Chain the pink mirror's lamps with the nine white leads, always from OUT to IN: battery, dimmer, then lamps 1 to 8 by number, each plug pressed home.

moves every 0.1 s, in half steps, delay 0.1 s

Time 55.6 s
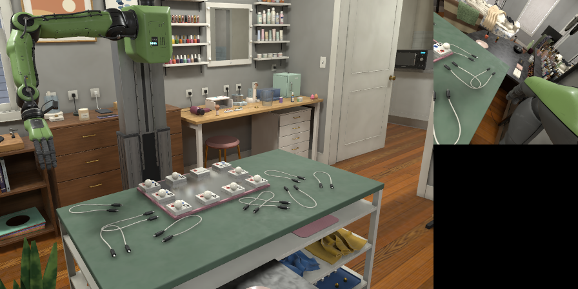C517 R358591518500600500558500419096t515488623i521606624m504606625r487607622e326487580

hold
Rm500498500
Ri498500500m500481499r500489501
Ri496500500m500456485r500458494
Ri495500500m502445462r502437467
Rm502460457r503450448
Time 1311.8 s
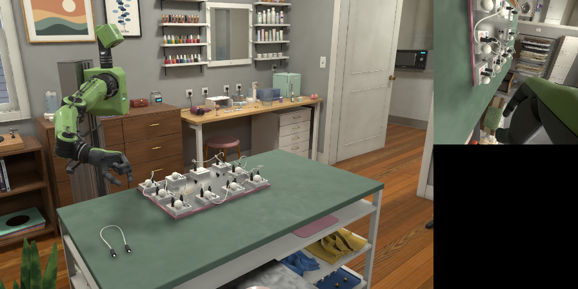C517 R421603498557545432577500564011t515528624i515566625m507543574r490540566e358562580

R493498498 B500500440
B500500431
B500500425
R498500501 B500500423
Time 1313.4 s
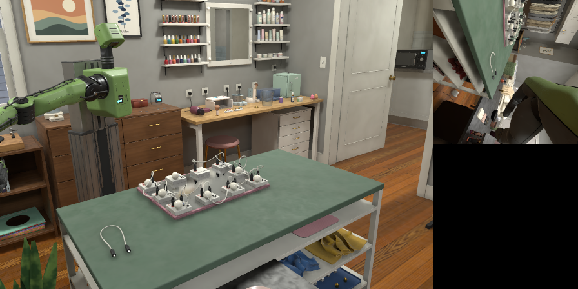C517 R334602479524545414597499526011t515528624i515566625m507543574r490540566e307562583

B563502528
B567502532
B569502532
B568502530
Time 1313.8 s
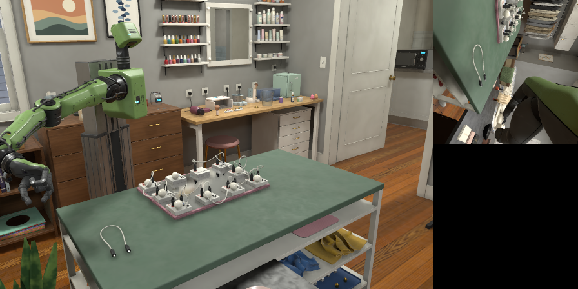C517 R376603467531546416594500534011t515528624i515566625m507543574r490540566e339562568

B565502530
B559502527
B551501523
B541501518
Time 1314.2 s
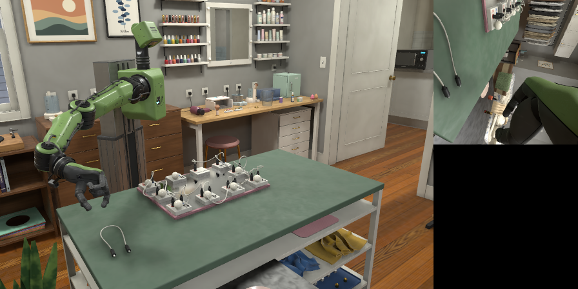C517 R420603458537546419591500542011t515528624i515566625m507543574r490540566e375562556

R493498501 B530501513
B517500507
hold
hold
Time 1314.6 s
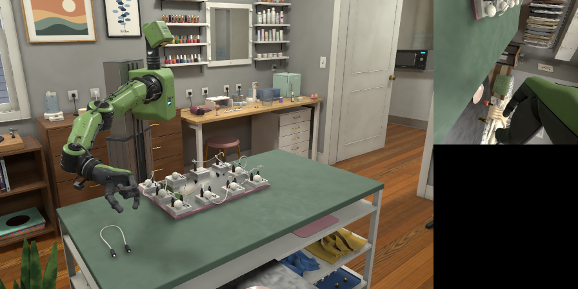C517 R437603455539546420590500544011t515528624i515566625m507543574r490540566e392562551

hold
hold
hold
hold
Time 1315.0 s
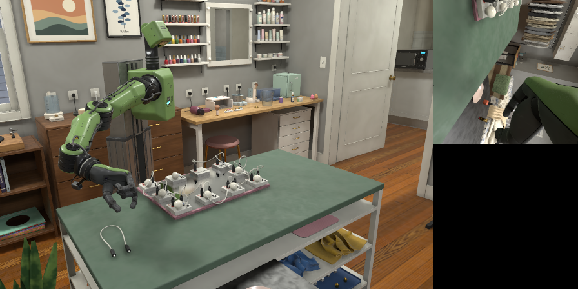C517 R436603456540546420590500544011t515528624i515566625m507543574r490540566e392562551

R498498501
hold
hold
hold
R497528515508498501500
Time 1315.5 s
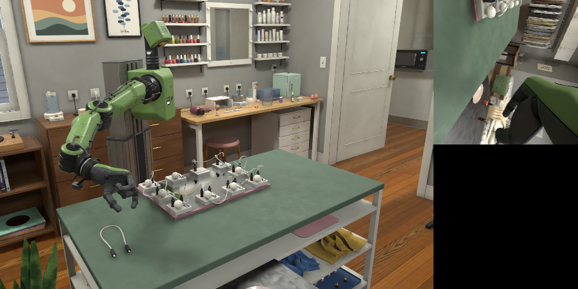C517 R436603456540546420590500545011t515528624i515566625m507543574r490540566e392562551

R491558530520498502500
R485580536523502502500
R486580530520504502500
R486578527515506503500
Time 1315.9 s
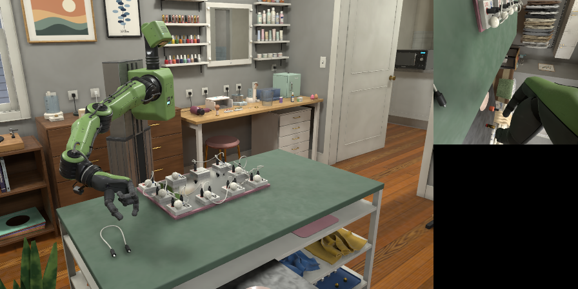C517 R435613461540554425589496544011t515528624i515566625m507543574r490540566e391565552

R488568523513508503500
R491550518508506501500
R495534512506504501500
R499514506503502500500
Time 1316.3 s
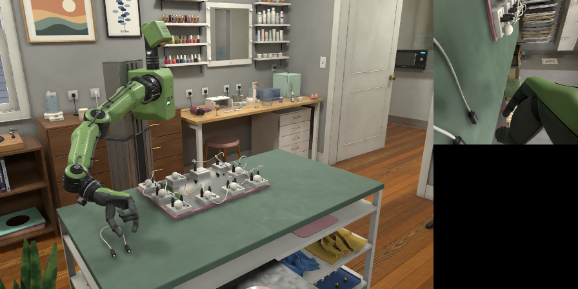C517 R432627465536561429592493540011t515528624i515566625m507543574r490540566e388571554

hold
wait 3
R498500501
hold
hold
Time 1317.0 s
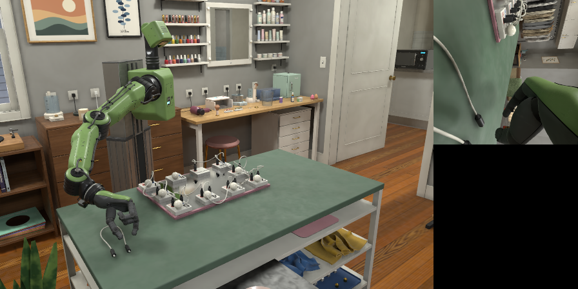C517 R432629466535562429592492539011t515528624i515566625m507543574r490540566e388572554

hold
R494532502496506498500
R488562505492510496500
R489564506493512498500
R497542503494508499500
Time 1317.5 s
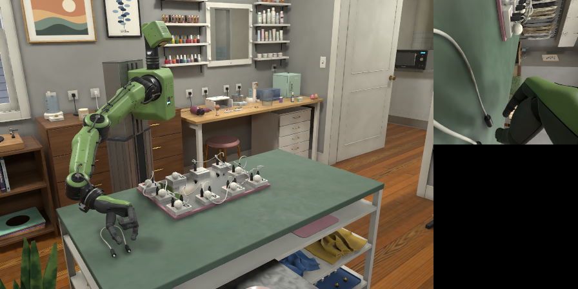C517 R430635467533559427593492536011t515528624i515566625m507543574r490540566e387576556

R501518502497504503500
R501508502498502501500t501500501
hold
Rt503502500i500497499
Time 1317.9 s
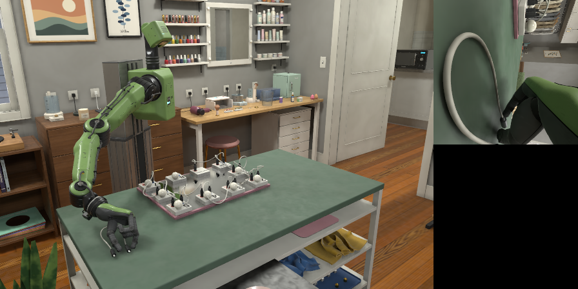C517 R430640467530557424595494532011t512528624i515566625m507543574r490540566e386580557

Rt504508498i501492498m500500498r500500498
Rt504512497i502487497m500500497r500500497
Rm500500497r500500497
Rm500500497r500500497
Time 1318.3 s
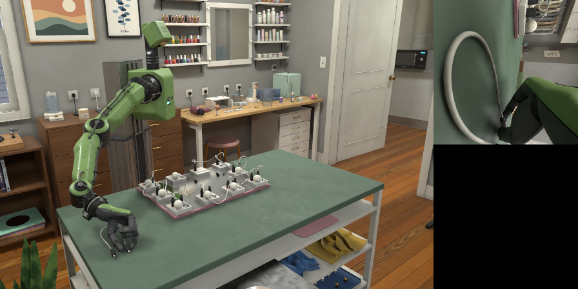C517 R430640467530557423595494532003t513534623i516561624m507543572r490541564e386580557

Rt502506499i501492498m500500497r500500497
Rm500500497r500500497
Rt502507498i501491497m500500497r500500497
Rt502507498i502490497m500500497r500501497
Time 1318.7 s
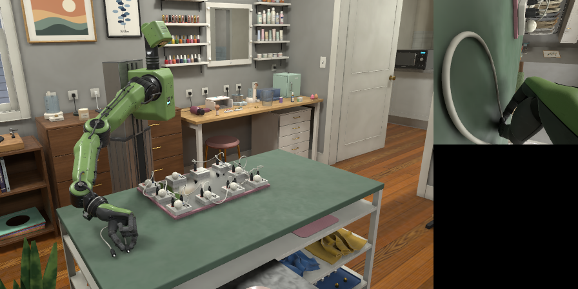C517 R430640467530557424594494532000t514537623i516559624m507543568r490541561e387580557

Rm500500497
Rm500500497r500501498
hold
Rt502508498i502490497m500501498r500501498
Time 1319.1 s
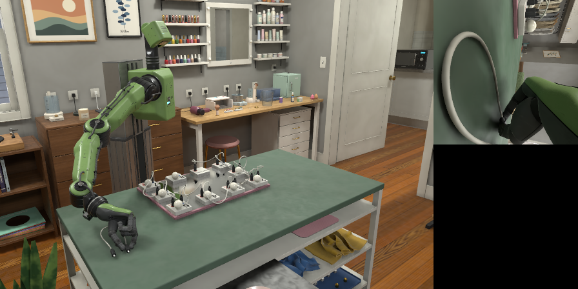C517 R430640467530557424594494532000t514537623i516559625m507543565r490542557e387580557

hold
R497502500
R497496500503498500500
R499486498503496500500i502488496
R499474498504494499500
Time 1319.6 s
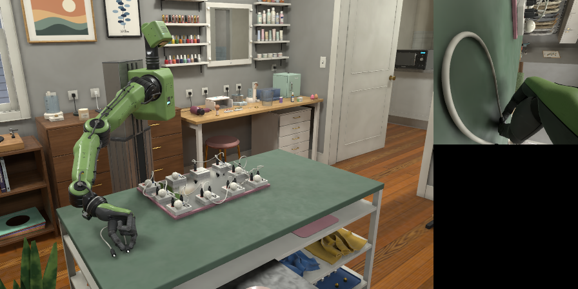C517 R430640467531558424594493533000t514537623i517559625m507544563r490543556e387580557

R500464500504492499500t500505499i500493498
R498470501504494499500t500502499i500497499m499500501r500500501
R500480500503496500500m499500502r500500502
R500490500
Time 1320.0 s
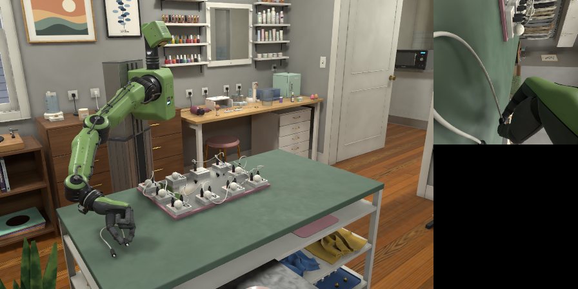C517 R430634467534560427593491536001t514535623i516558625m506544563r490543556e387576556

Rm500500502
hold
hold
hold
hold
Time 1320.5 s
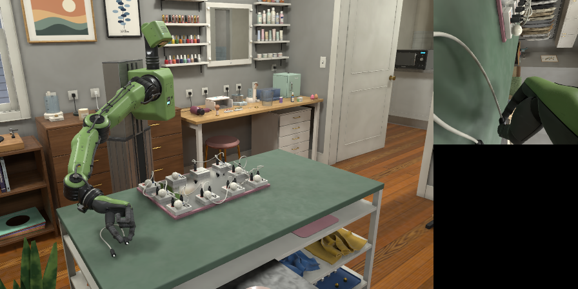C517 R430633467534560428592492537001t514535623i516559625m506544565r490543557e387575555

R500490500i500496499m500500501r500499501e500492500
R501474502e500476500
R500456503e500460500
R500446503e500452500
R500442503e502448499
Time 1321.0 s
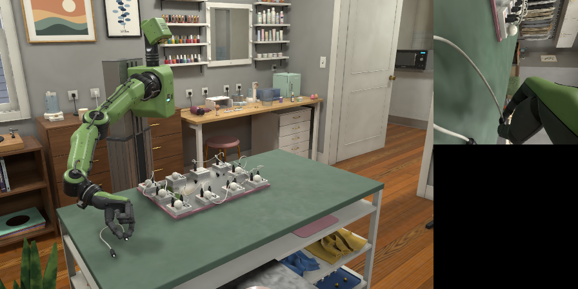C517 R430628466535560428592492537001t514535623i516558625m506544566r490542558e387570555

R501442502500500500500e502448499
R500448503e502452499
R500456503e498456501
R500472503e498468504
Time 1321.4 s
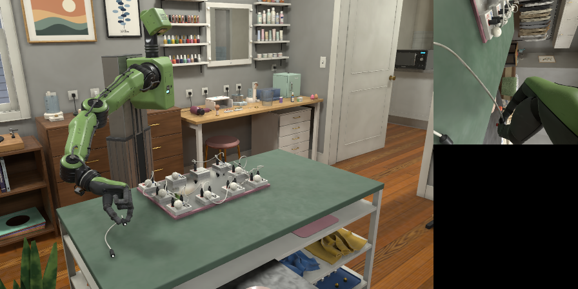C517 R430617466535560428592491538001t514535623i516558625m506544566r490542558e387560555

hold
hold
hold
hold
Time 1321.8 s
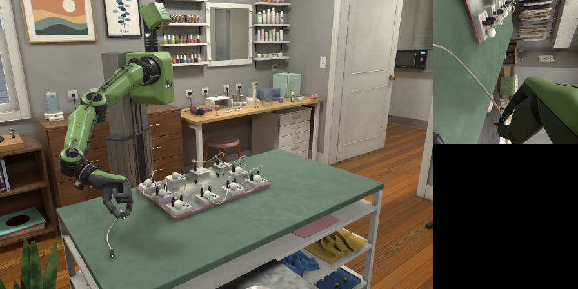C517 R430614467535560428592491537001t514535623i516558625m506544566r490542558e387556556

hold
R499490498
R499480496
R500470490
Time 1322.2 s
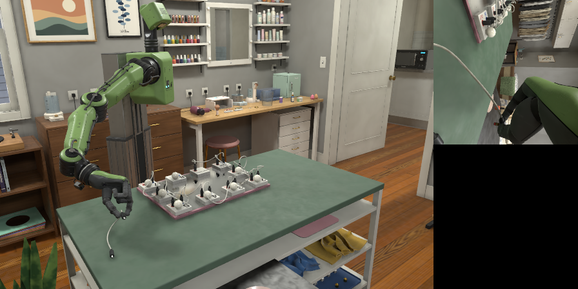C517 R430613467535560428592491537001t514535623i516558625m506544566r490542558e387555555

R500460487502498499500
R499450483
R499438480502500499500
R501426476499502498500
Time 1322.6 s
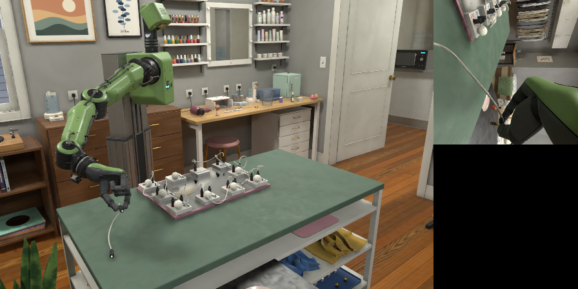C517 R430606464536560429592491538001t514535623i516558625m506544566r490542558e388552554

R504418476497502497500
R507404474498504494500t499504500
R507396471498506491500
R509392470497508490500
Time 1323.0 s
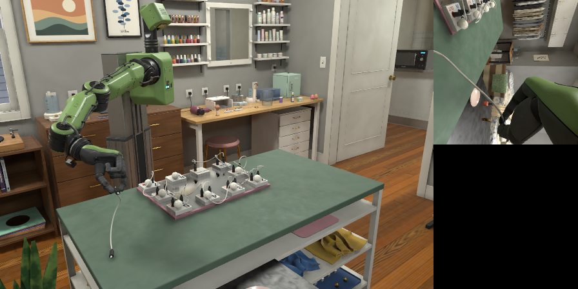C517 R430589459536559428592489537001t514535623i516558625m506544566r490542558e391544552

R510392471494508487500
R508392472493510482500i501495499
R505394472492512478500t502503499
R501396473492514475500t502503499i500497499
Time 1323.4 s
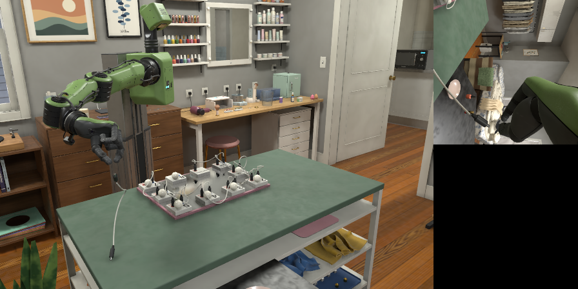C517 R432567452537553424593481532000t513538623i516555624m506544566r490542558e395536550

R498402476492514475500t501500501i499502501m500499508r500499508
R499412477497514474500t501500502i500501502
R501422476498516473500t501501501r500499506
R502434475503518472500t500504500i500497500
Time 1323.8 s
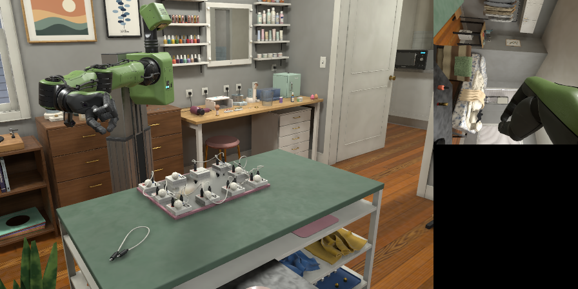C517 R432546447538544418591466524000t515539624i516555625m506543572r490540565e396531550

R502442475505520472500t500502500
R503464482505514481500t501506498i501494498m500500499r500500499
R501486492t501511496i502489496m500500497r500500497
Rt501509497i502490497
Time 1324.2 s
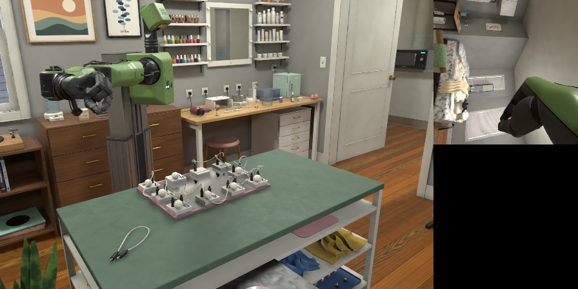C517 R432534442535540415586450512000t515541624i516554625m506543574r490540566e396528550

Rt500503499i500496499m500500497r500500497
R501504502500500500500m500500497r500500497
R501516502m500500497e500516500
R501534502i501497499m500501498r500501498e500534500
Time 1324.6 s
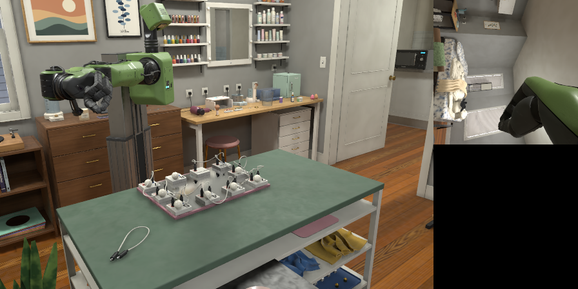C517 R432535442535539415585449511000t515542624i516553626m506543570r490540562e396529550

R500548500e500546500
R500552500e500548500
R500548500e500546500
R500538503e500540500
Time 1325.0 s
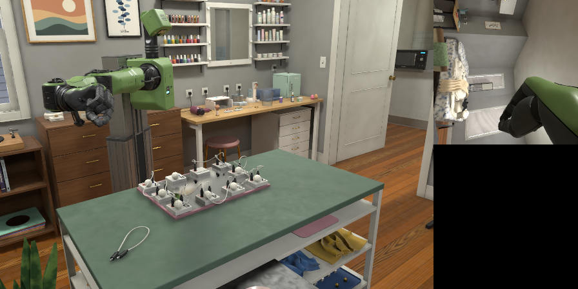C517 R432543442535539415585449511000t515542624i517553626m506544568r490541560e396537550

R501520502t500503499e500528500
hold
hold
hold
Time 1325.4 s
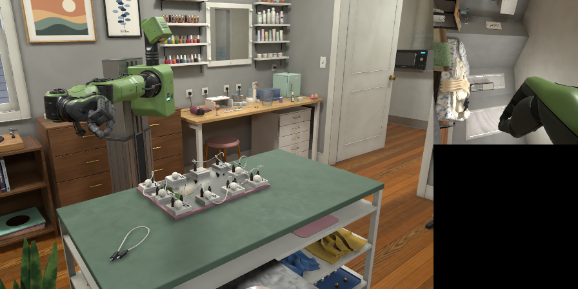C517 R432549442535539415585449511000t515542624i517553626m506544568r490541560e396543550

hold
R519536489505508506500
R537574479510516512500t500501499i500499499m500500501r500500501
R539600478513522515500t500494500i499506500m500499504r500499503
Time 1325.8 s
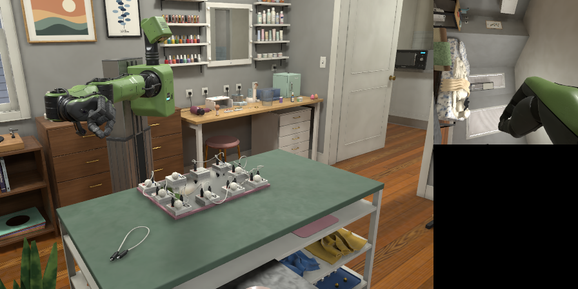C517 R433551441532541415586450509000t515541624i517553626m506544568r490541560e396543550

R526604481510524515500t500487500i498512500m500500505r500499505
R515604487507526515500t500487500i498512500m500500505r500499505
R509604495506526516500t500491500m500500502
R504602502506528516500m500500501
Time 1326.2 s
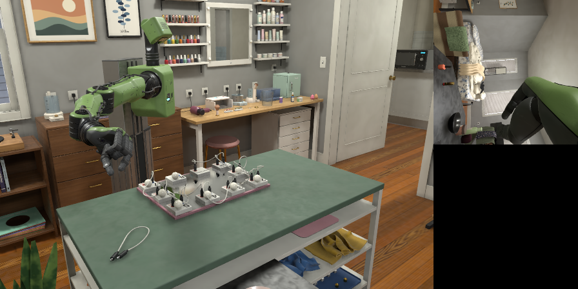C517 R438572437513549414591460491007t515531624i515563625m506544573r490540565e395549550

R501600507504528517500
R497596515504528517500
R494596524504526517500
R491590530504526517500
